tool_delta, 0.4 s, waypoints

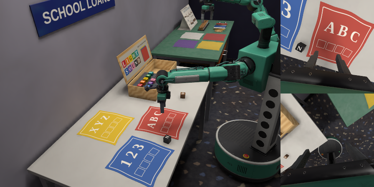R 538 529 2037, 0 100 0, 77 0 63, 110. L 83 814 1162, 1 100 1, 23 -1 97, 54. Base. Camera 961, -4 52 86, 100 7 0

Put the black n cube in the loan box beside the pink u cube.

R500500500500500500500 L468399509501500538500 B500500500
